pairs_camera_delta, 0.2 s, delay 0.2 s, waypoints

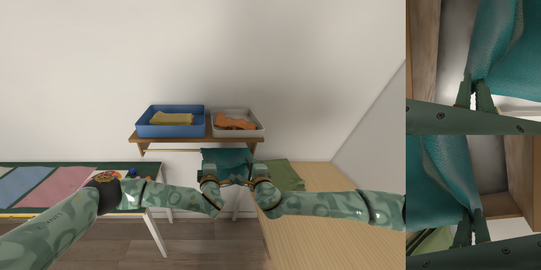R 201 117 598, -2 -40 91, 0 -91 -40, 7. L 22 118 599, -1 -40 92, -1 92 40, 9. Base. Head 0 34. Camera 1486, 0 -83 -56

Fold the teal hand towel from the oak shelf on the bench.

R: position x=+0 y=+9 z=-21 rotation rx=-4.0 ry=+0.2 rz=+0.1 grip=-1 | L: position x=+0 y=+9 z=-20 rotation rx=-4.0 ry=+0.0 rz=+0.0 grip=-3 | base forward=+0 left=+0 turn_left=+0.0 | head pan=-0.4 tilt=+0.6
